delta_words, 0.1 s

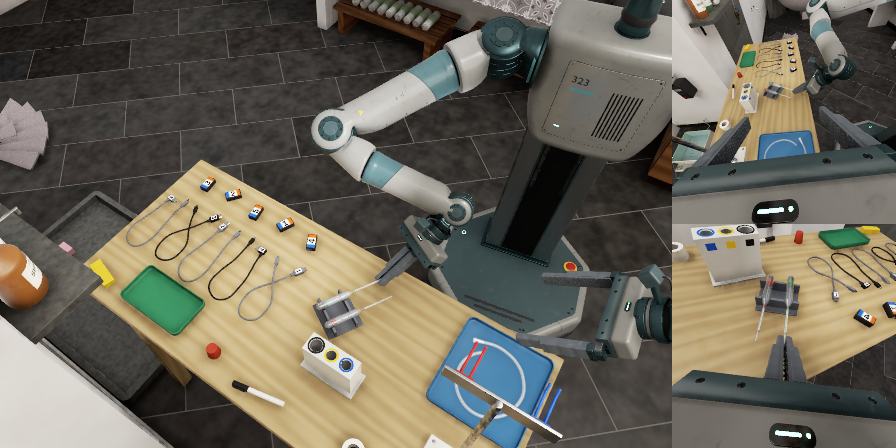R 90 1097 625, -64 71 -30, -42 0 91, 3. L 339 823 406, -68 61 41, 52 1 85, 128. Camera 1133, -2 81 59, 100 2 0

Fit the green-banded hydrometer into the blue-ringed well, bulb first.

R up 19 tipaway 0 close 3 L right 0 tipaway 0
